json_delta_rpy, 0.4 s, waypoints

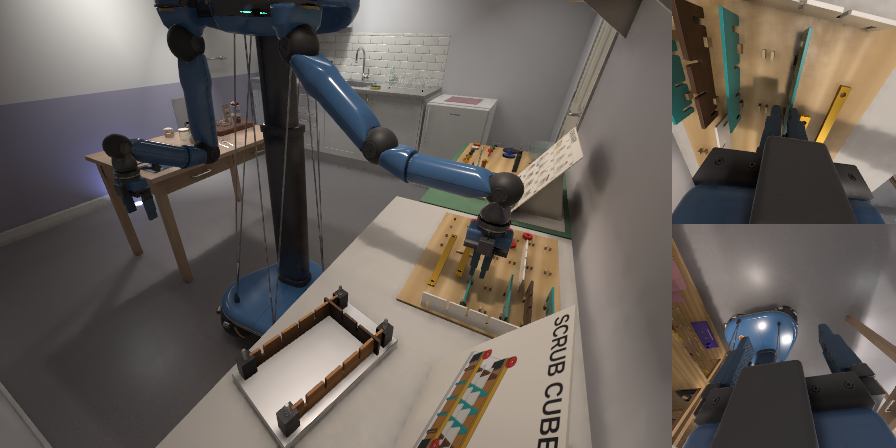R 395 -237 880, 0 0 -100, 0 -100 0, 94. L 235 806 894, 0 1 -100, -9 -100 -1, 13. Base. Camera 932 736 1400, -77 -36 -53, -43 90 1

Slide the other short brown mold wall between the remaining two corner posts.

{"right": {"position": {"x": -0.1, "y": -0.2, "z": 0.0}}, "left": {"position": {"x": 0.0, "y": -0.4, "z": 0.2}}, "base": {"forward": 12.3, "left": 44.4, "turn_left": -0.1}}
